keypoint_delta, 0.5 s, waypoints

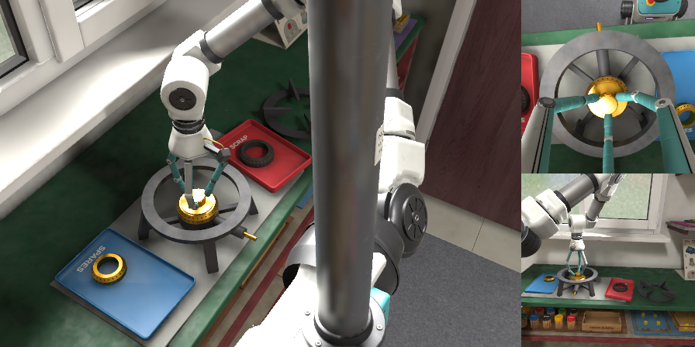R -120 863 743, 0 100 0, -91 0 -42, 34, tips 0 -24 199, 21 10 200, -19 12 200. Base. Camera 966, 2 73 69, 100 -2 0

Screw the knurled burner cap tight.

R519472528524500512476500489t500485500i513509499m486508499 B500500500
